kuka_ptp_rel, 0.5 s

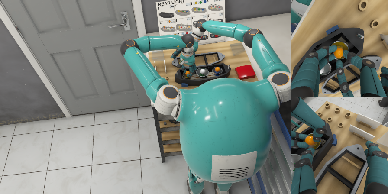R joints 100 23 -83 55 137 -73 6, 477 118 949, -40 53 -75, 80 59 0, 126, tips 0 -75 146, 12 74 147, -12 74 147. L joints 104 55 -85 117 -83 79 125, 392 99 949, 0 0 -100, 73 68 0, 12, tips 0 15 144, 12 -14 145, -12 -15 145. Torso joints 467. Base. Camera -637 251 2099, 61 7 -79, -5 -99 -12

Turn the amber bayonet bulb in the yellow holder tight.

R: PTP_REL {A1 -0.10, A2 -0.24, A3 0.10, A4 -0.58, A5 -0.08, A6 -0.26, A7 -0.26}
L: PTP_REL {A1 -0.13, A2 0.03, A3 -0.06, A4 -0.11, A5 -0.12, A6 -0.07, A7 -0.15}
L: GRIP(0.0)
